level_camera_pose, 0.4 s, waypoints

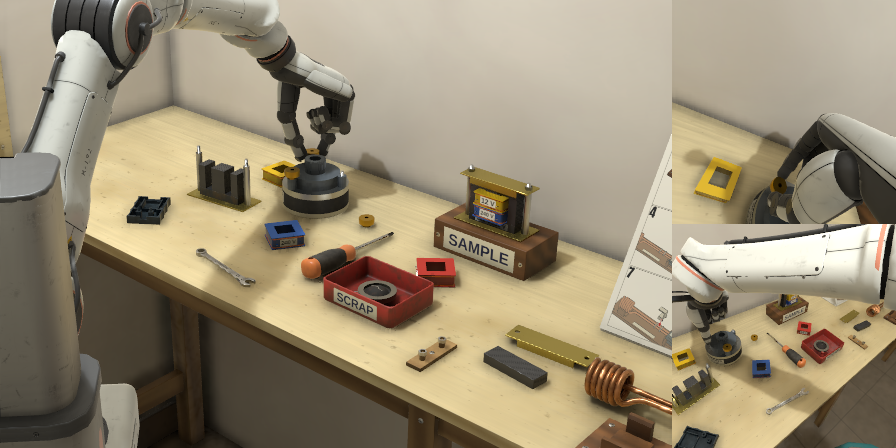R -37 712 1783, -2 100 2, 85 0 53, 9, tips 21 45 176, 22 88 178, 9 62 104, -14 57 92, -30 56 83. Base. Camera 799, 0 43 90, 100 -1 0
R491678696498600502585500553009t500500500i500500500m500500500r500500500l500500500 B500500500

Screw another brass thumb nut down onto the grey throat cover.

R491678696499600501600501494000t501512497i502489497m500500493r500500494l501501494
